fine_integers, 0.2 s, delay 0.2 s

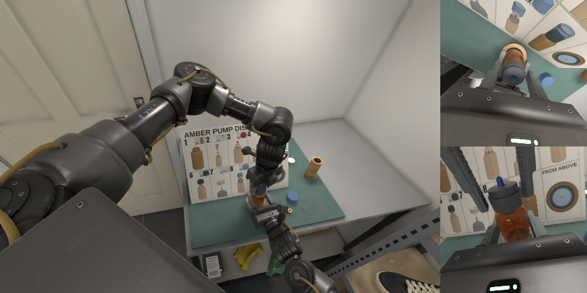R 517 135 80, 65 75 -13, 76 -65 0, 55. L 512 129 136, 1 0 -100, 89 -46 0, 56. Base. Head 33 46. Camera 118 44 739, 58 38 -72, 55 -84 0
51673,13538,8020,-18374,-8404,-16062,5529,51155,12892,13631,26874,16245,94,5576,0,0,0,5782,8008

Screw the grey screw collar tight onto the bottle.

51687,13525,8002,-18362,-8395,-16075,4909,51109,12932,13655,17235,26259,90,5576,11,3,-1,5774,8006
